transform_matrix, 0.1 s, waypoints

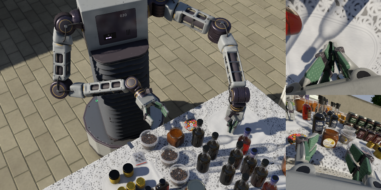R 548 81 77, 93 30 -23, 31 -95 0, 82. L 691 421 33, 3 -2 -100, -67 -74 0, 7. Camera 1561 -265 1419, -65 17 -74, 29 95 -4
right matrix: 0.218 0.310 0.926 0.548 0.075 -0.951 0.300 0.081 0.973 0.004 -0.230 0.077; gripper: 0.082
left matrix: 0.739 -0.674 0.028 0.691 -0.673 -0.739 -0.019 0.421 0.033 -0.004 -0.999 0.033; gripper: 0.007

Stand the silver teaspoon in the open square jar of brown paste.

right matrix: 0.215 0.318 0.924 0.548 0.085 -0.948 0.306 0.081 0.973 0.013 -0.231 0.077
left matrix: 0.715 -0.690 0.108 0.681 -0.679 -0.723 -0.128 0.401 0.167 0.018 -0.986 0.062; gripper: 0.000
